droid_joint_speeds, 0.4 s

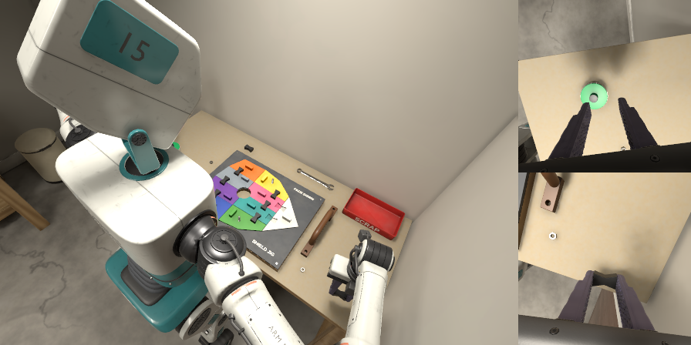R joints 76 110 -82 124 -89 83 -1, 260 -487 86, 1 0 -100, 27 -96 0, 37. L joints 102 80 -96 114 95 -95 -52, 379 390 137, 0 -1 -100, 100 6 0, 46. Torso joints 391. Base. Camera -92 -421 882, 52 38 -76, 63 -78 5

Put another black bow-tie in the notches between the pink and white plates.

[-0.03, -0.75, 0.29, 0.22, -0.02, 0.28, 1.12, 0.79, 0.00, 0.00, 0.00, 0.00, 0.00, 0.00, 0.00, 0.64, 0.000, 0.000, 0.000, 0.000]
